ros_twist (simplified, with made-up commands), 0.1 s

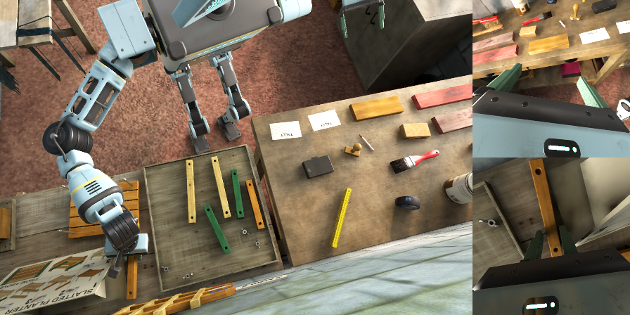R 607 -520 30, 23 -26 -94, -36 -92 16, 33. L 255 520 183, 81 -11 -58, -39 -84 -39, 110. Base. Camera 730 -250 964, -28 17 -94, 44 90 3

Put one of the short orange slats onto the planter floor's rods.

right_twist: {linear: {x: 0.000, y: -0.003, z: -0.004}, angular: {x: 0.07, y: 0.05, z: 0.00}}
right_gripper: {position: 0.000}
left_twist: {linear: {x: 0.000, y: 0.000, z: 0.000}, angular: {x: 0.00, y: 0.00, z: 0.00}}
left_gripper: {position: 0.110}
cmd_vel: {linear: {x: 0.000, y: 0.000}, angular: {z: 0.00}}
